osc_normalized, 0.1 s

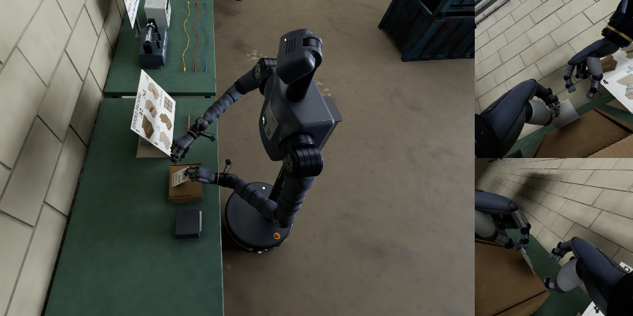R 515 -100 138, 49 45 -74, 55 50 67, 38, tips 15 19 124, 24 72 126, 6 73 125, -10 40 66, -21 39 60. L 471 -17 131, 83 -28 -49, -48 8 -87, 0, tips 15 -43 123, 23 -55 125, 6 -54 124, -10 -42 56, -22 -42 51. Base. Camera 427 611 1284, -16 -50 -85, -98 20 7

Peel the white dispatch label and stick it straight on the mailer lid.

[0.000, 0.000, 0.000, 0.000, 0.000, 0.000, 0.37, 0.000, 0.013, 0.000, 0.000, -0.015, 0.000, 0.000, -0.012, 0.000, 0.000, 0.000, 0.000, 0.000, 0.000, 0.000, -0.018, -0.001, -0.039, 0.000, 0.000, 0.000, 0.99, -0.006, 0.004, -0.001, 0.000, 0.000, 0.000, 0.000, 0.000, 0.000, 0.000, 0.000, 0.000, 0.000, 0.000, 0.000, 0.000, 0.000, 0.000]
